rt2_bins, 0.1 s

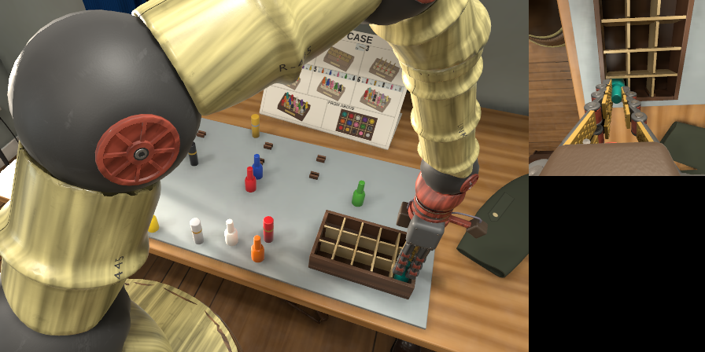R 504 -294 93, 0 0 -100, 99 10 0, 14. Base. Camera -22 -247 820, 61 32 -72, 45 -89 -1

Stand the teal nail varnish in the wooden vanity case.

0 128 128 128 128 128 128 202 128 128 128
